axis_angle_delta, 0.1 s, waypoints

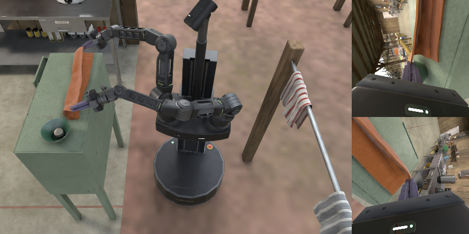R -214 -717 1222, -9 -81 -57, -16 -56 82, 3. L 268 -626 1222, 35 -90 -25, 26 35 -90, 3. Camera 1128 2 2424, -59 -6 -81, -13 99 1

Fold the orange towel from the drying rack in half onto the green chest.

right position: -0.1 0.6 4.4; rotation: 0.35 0.32 0.88 0.5; gripper: 0.0
left position: -0.1 0.8 4.5; rotation: 0.85 0.53 0.02 1.2; gripper: 0.0
